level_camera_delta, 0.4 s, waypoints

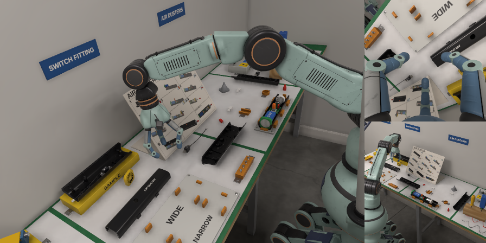R -117 537 671, 18 97 -15, -96 21 19, 70, tips 0 -43 147, 37 22 147, -37 21 147. Base. Camera 1498, -7 55 83, 99 12 0

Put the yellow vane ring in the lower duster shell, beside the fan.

R499501500500500500501t500500500i500500500m500500500 B557559500
